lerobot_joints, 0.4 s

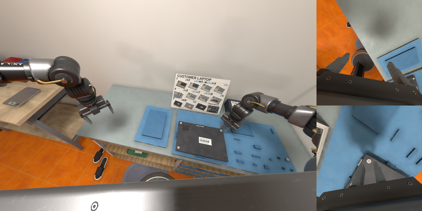R joints 60 61 -85 87 -68 -13 -7, 441 -488 912, -1 0 -100, -87 -49 1, 26. L joints 105 43 -114 117 -72 3 15, 455 296 1099, 0 0 -100, 54 -84 0, 110. Torso joints 902. Base. Camera 116 -4 1594, 63 -3 -78, -5 -100 0
{"right_j1.pos": 60.0, "right_j2.pos": 61.0, "right_j3.pos": -84.7, "right_j4.pos": 86.8, "right_j5.pos": -68.4, "right_j6.pos": -12.7, "right_j7.pos": -6.8, "right_grip.pos": 24, "left_j1.pos": 104.6, "left_j2.pos": 43.0, "left_j3.pos": -114.5, "left_j4.pos": 117.5, "left_j5.pos": -72.2, "left_j6.pos": 3.2, "left_j7.pos": 15.1, "left_grip.pos": 100, "t1.pos": 902.2, "forward.pos": 0.0, "left.pos": 0.0, "turn_left.pos": 0.0}

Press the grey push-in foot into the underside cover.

{"right_j1.pos": 59.3, "right_j2.pos": 60.6, "right_j3.pos": -84.9, "right_j4.pos": 86.0, "right_j5.pos": -67.5, "right_j6.pos": -12.8, "right_j7.pos": -7.4, "right_grip.pos": 24, "left_j1.pos": 104.6, "left_j2.pos": 43.0, "left_j3.pos": -114.5, "left_j4.pos": 117.5, "left_j5.pos": -72.2, "left_j6.pos": 3.2, "left_j7.pos": 15.1, "left_grip.pos": 100, "t1.pos": 902.1, "forward.pos": 0.0, "left.pos": -0.1, "turn_left.pos": 0.0}
